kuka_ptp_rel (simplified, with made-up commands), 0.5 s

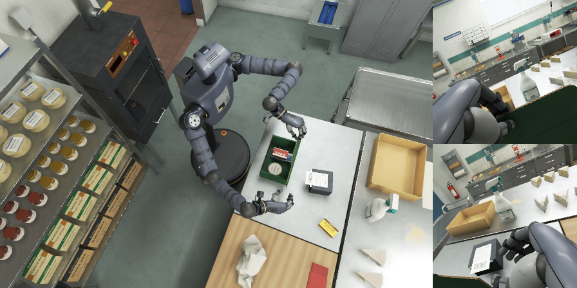R joints 49 29 5 73 75 -84 23, 657 -285 235, -1 87 -50, 100 1 0, 30, tips 15 24 125, 21 69 125, 4 69 125, -12 70 122, -28 72 109. L joints 93 20 -77 110 31 -92 95, 583 -26 311, 49 -23 -84, -87 -16 -46, 0, tips 16 -40 124, 21 -54 125, 5 -53 125, -13 -51 122, -28 -53 109. Torso joints 693. Base. Camera 677 -675 1483, -32 32 -89, 83 55 -11

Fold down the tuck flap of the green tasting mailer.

R: PTP_REL {A1 0.31, A2 -0.15, A3 -0.23, A4 -0.77, A5 -0.14, A6 0.16, A7 -0.36}
R: GRIP(30.6)
L: PTP_REL {A1 -2.44, A2 -1.27, A3 -16.37, A4 10.10, A5 -30.49, A6 -6.84, A7 8.94}
L: SET_thumb({thumb_x -0.4, thumb_y 1.3, thumb_z 1.5})
L: SET_index({index_x 0.1, index_y 1.8, index_z -0.5})
L: SET_ring({ring_x 0.3, ring_y 1.2, ring_z -0.4})
